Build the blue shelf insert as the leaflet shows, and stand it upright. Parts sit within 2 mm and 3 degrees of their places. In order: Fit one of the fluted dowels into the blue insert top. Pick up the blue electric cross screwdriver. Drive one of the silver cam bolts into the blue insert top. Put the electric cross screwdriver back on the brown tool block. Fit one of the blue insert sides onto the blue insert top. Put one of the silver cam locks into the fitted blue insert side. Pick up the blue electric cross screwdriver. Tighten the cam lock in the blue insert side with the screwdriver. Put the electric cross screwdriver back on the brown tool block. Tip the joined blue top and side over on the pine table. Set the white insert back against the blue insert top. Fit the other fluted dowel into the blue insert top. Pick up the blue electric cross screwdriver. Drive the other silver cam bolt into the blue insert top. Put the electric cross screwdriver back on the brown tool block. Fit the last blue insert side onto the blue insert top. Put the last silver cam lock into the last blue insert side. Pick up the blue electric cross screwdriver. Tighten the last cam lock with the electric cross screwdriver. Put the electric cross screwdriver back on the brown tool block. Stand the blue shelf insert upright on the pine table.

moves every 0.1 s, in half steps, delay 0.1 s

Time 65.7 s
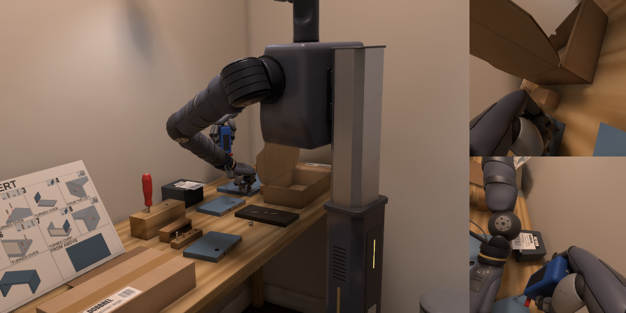C513 R491587692500600496404499472035t514520624i523571625m506571625r490543556l478541551e591536692 L513632678508591540407521470000t521456580i517453624m506456574r490459566l478461560e461554590

R498504501 Li500499500
R498506501 Li499497501
R501508502 Li499496501
Li499497501
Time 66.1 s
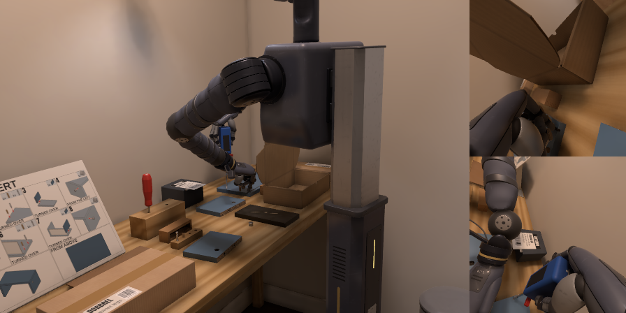C513 R491588692500600496404499472035t515520624i523571625m506571625r490543556l478541551e591536692 L513632678508591540407521470000t521456580i517452624m506456574r490459566l478461560e461553590

R501506502
Li499496501
Li499498501
hold
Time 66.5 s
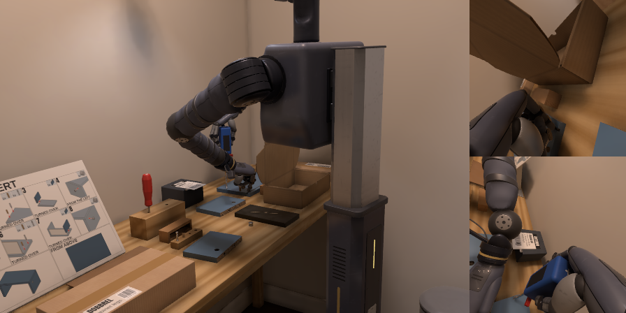C513 R491588691500600496404499472035t515520624i523571625m506571625r490543556l478541551e592536692 L513632678508591540407521470000t521456580i517451625m506456574r490459566l478461560e461553590

R499502503
R499496503 Li500502499
R499490503
R499488503
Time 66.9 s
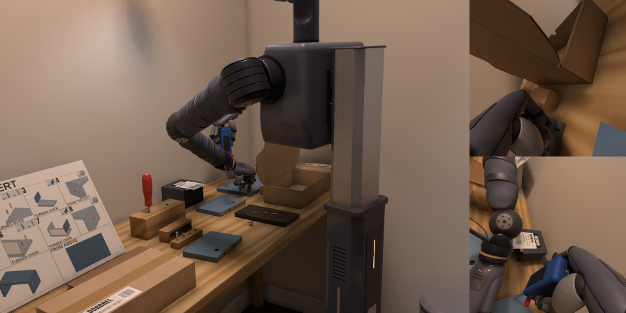C513 R491588691500600496404499472035t515520624i523571625m506571625r490543556l478541551e592536692 L513632678508591540407521470000t521456580i517452625m506456574r490459566l478461560e461553590

Li500503499
R498496501 Li500502499
Li500503499
Li501504498
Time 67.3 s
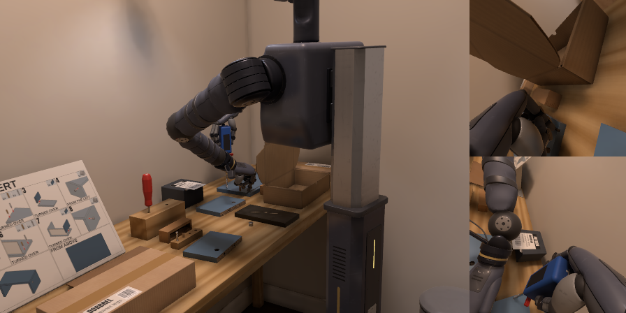C513 R491587692500600496404499472035t515520624i523571625m506571625r490543556l478541551e592536692 L513632678508591540407521470000t521456580i517453624m506456574r490459566l478461560e461553590

hold
Li501505498
R497500502
Li501506498
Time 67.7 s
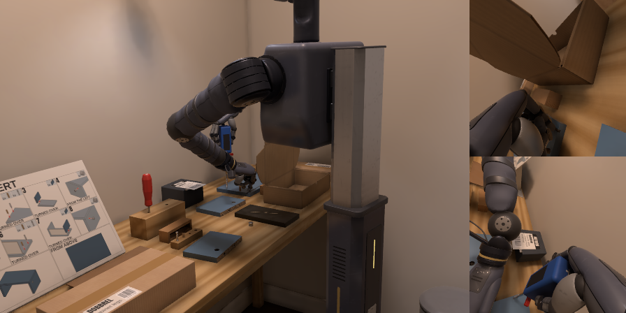C513 R491587692500600496404499472035t515520624i523571625m506571625r490543556l478541551e592536692 L513632678508591540407521470000t521456580i517453624m506456574r490459566l478461560e461554590

hold
Li501508497
hold
Li501506497
